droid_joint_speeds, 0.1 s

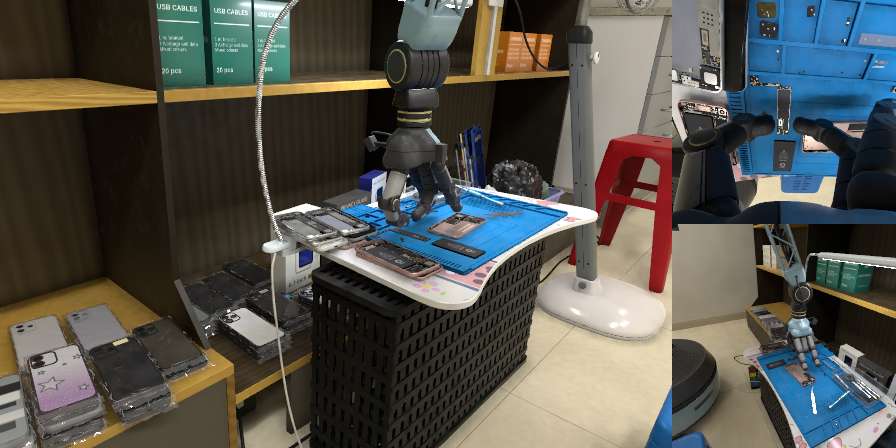R joints -10 83 5 75 -17 24 70, 749 158 29, -1 -4 -100, 72 -69 2, 21, tips 0 -23 158, 30 119 162, 0 21 160, -30 119 162. Torso joints 459. Camera -127 329 338, 94 -4 -34, -3 -100 3

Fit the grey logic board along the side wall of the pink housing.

[-0.01, 0.11, 0.00, -0.13, 0.01, 0.02, -0.01, 0.86, 0.000, 0.000, 0.000, 0.000, 0.000, 0.000, 0.000, 0.000, 0.000, 0.000, 0.000, 0.000, 0.000]
